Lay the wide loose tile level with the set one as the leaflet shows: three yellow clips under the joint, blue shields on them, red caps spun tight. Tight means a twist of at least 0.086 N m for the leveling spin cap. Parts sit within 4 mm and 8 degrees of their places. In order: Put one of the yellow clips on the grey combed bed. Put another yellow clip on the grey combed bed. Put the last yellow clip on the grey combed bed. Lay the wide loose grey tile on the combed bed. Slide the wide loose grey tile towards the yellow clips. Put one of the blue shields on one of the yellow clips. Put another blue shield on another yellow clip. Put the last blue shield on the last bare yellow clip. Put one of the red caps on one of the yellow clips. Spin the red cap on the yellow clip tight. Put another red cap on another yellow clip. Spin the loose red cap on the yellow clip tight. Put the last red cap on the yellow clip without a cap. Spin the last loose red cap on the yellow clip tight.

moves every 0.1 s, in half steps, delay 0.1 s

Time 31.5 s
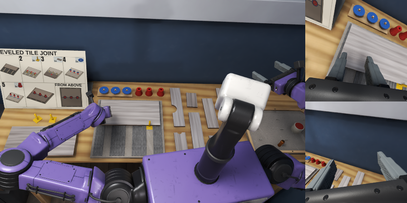C551 R622664428466529590589479540094e675707331 L456737421503578562597482518042e416665320

L351500483495492509500
L351504483494494510500
L350508481492494512503
L350510481490496512500
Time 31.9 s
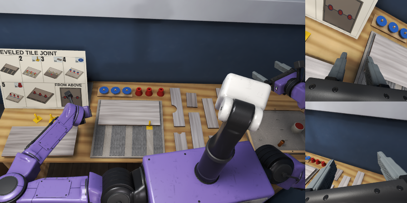C551 R622664428466529590589479540094e675707331 L433737419497580560596486523042e414678306

L350510481488496514500
L348512483488498514500
L354516485488498514500
L375532498490498512500
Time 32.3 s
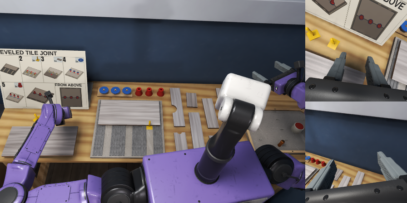C551 R622664428466529590589479540094e675707331 L410739416491582556597494525045e415685302

L403542512
L439538516496498507500
hold
hold
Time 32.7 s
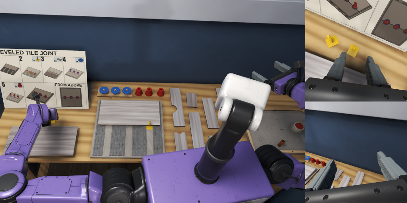C551 R622664428467529590589479540094e675707331 L395744417487584553597499526045e414677307

hold
hold
hold
L495516509500500500495
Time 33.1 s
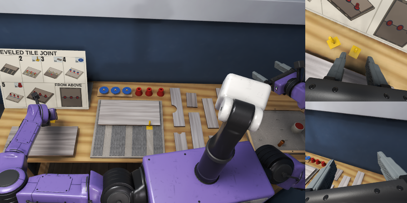C551 R622664428467529590589479540094e675707331 L395745418486584553596500526045e414675309

L490530518500500500479
L488544526
L490550531
L491546529
